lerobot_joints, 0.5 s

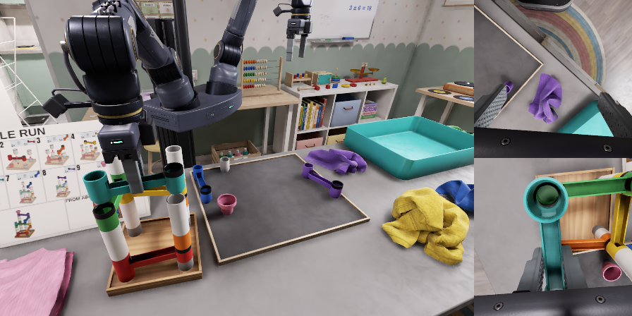R joints 47 48 13 37 -26 84 -85, 449 -646 1043, 0 0 -100, -72 69 0, 20. L joints -27 25 -4 85 -17 80 28, 431 98 1178, 0 0 -100, 0 100 0, 110. Torso joints 590. Base. Camera 794 -842 1298, -48 72 -50, 83 56 1
{"right_j1.pos": 46.8, "right_j2.pos": 47.5, "right_j3.pos": 13.0, "right_j4.pos": 37.4, "right_j5.pos": -25.8, "right_j6.pos": 84.0, "right_j7.pos": -84.7, "right_grip.pos": 19, "left_j1.pos": -27.1, "left_j2.pos": 24.9, "left_j3.pos": -3.7, "left_j4.pos": 85.2, "left_j5.pos": -16.6, "left_j6.pos": 79.6, "left_j7.pos": 28.2, "left_grip.pos": 100, "t1.pos": 590.1, "forward.pos": 0.0, "left.pos": 0.0, "turn_left.pos": 0.0}

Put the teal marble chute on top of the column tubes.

{"right_j1.pos": 47.0, "right_j2.pos": 47.8, "right_j3.pos": 12.9, "right_j4.pos": 37.4, "right_j5.pos": -26.0, "right_j6.pos": 83.5, "right_j7.pos": -85.0, "right_grip.pos": 14, "left_j1.pos": -27.1, "left_j2.pos": 24.9, "left_j3.pos": -3.7, "left_j4.pos": 85.2, "left_j5.pos": -16.6, "left_j6.pos": 79.6, "left_j7.pos": 28.2, "left_grip.pos": 100, "t1.pos": 590.1, "forward.pos": 0.0, "left.pos": 0.0, "turn_left.pos": 0.0}
